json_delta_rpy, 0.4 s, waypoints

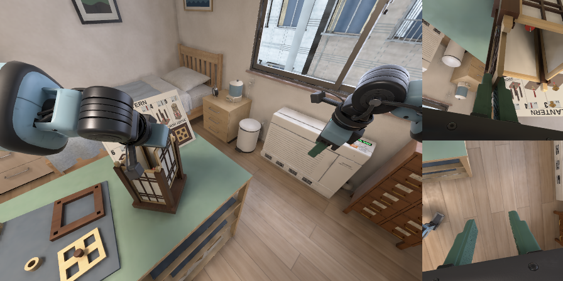R 477 -328 285, 26 -1 -97, 69 -70 19, 44. L 480 137 307, 58 -9 -81, 17 99 1, 5. Base. Camera 147 -2 607, 75 -2 -66, -2 -100 0

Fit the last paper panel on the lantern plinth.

{"right": {"position": {"x": 0.0, "y": 0.0, "z": -0.9}, "rotation": {"roll": 0.0, "pitch": 0.1, "yaw": 0.0}}, "left": {"position": {"x": 0.3, "y": -0.4, "z": -57.2}, "rotation": {"roll": 0.0, "pitch": 0.1, "yaw": 0.5}, "grip": 0.00}, "base": {"forward": 0.0, "left": 0.1, "turn_left": 0.0}}
